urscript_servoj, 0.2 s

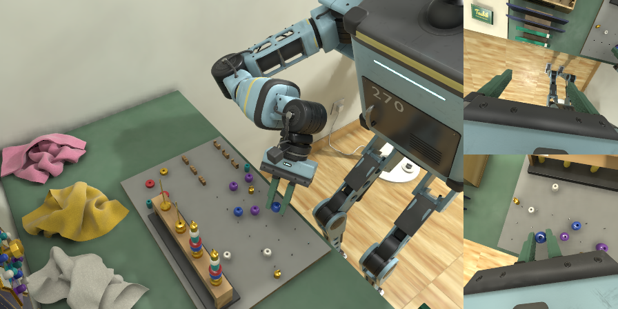R joints 89 27 -74 123 43 -90 -122, 465 -27 87, 46 24 -86, 48 -88 1, 21. L joints 24 128 29 119 134 -89 40, 356 325 352, 0 0 -100, 0 -100 0, 110. Torso joints 399. Base. Camera 821 311 743, -40 -57 -72, -82 57 0
servoj([1.5590, 0.4647, -1.2835, 2.1507, 0.7520, -1.5729, -2.1309]) # right
rq_move(206) # right
servoj([0.4109, 2.2360, 0.5007, 2.0732, 2.3377, -1.5534, 0.6915]) # left
rq_move(0) # left
set_torso([0.399])
set_base([0.000, 0.000, 0.0000])

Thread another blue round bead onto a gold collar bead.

servoj([1.6212, 0.4623, -1.2198, 2.0577, 0.8089, -1.6118, -2.1158]) # right
rq_move(228) # right
set_base([0.000, 0.000, -0.0001])
